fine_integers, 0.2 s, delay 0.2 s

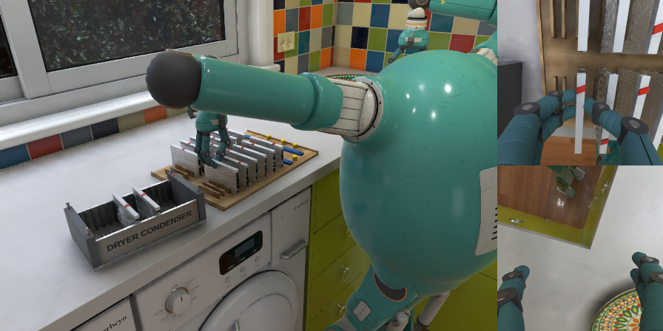R 311 -348 201, 1 1 -100, 84 54 1, 126, tips 0 -75 146, 12 74 147, -12 74 147. L 324 371 84, 0 0 -100, 27 -96 0, 5, tips 0 11 145, 12 -11 146, -12 -11 147. Base. Camera -514 767 525, 77 -46 -45, -52 -85 -3
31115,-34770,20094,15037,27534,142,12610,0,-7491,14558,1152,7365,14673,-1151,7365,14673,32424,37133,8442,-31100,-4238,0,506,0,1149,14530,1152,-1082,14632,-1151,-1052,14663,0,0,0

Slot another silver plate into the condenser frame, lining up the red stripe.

31106,-34781,20112,15021,27549,151,12610,0,-7487,14560,1151,7360,14675,-1152,7360,14675,32233,37821,13664,-31110,-4181,-35,0,0,-136,13975,1151,-147,14252,-1151,12,14206,1,3,0
